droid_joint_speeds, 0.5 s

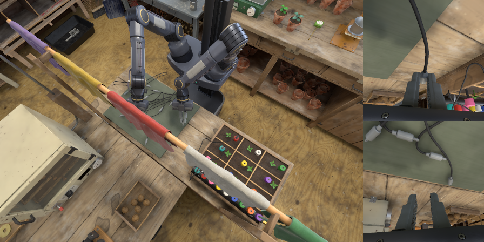R joints -17 46 4 82 -47 26 26, 655 -19 118, 58 19 -79, -38 92 -6, 20. L joints -15 28 3 117 95 -50 -75, 502 204 105, 53 38 -76, -47 88 11, 11. Torso joints 510. Base. Camera 782 459 1018, -27 -26 -92, -60 80 -5

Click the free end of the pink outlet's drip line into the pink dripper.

[0.03, 0.43, 0.21, -0.42, -0.01, -0.01, -0.12, 0.82, 0.04, -0.17, -0.02, 0.13, 0.02, 0.01, -0.01, 1.00, 0.000, 0.000, 0.000, 0.000]
